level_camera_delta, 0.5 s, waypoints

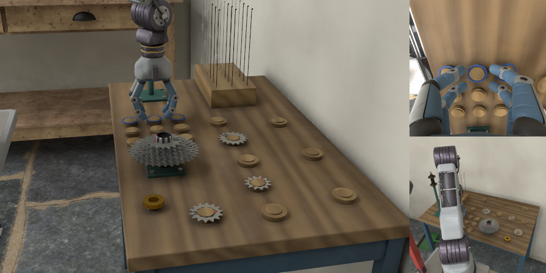R -123 486 1192, 0 100 0, 98 0 19, 43, tips 18 -30 147, 18 29 147, -18 29 147, -18 -29 147. Base. Camera 519, 1 42 91, 100 -1 0

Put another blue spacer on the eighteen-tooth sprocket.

R499515500500500500498t500502500i500498500m500499500r500501500 B500500500
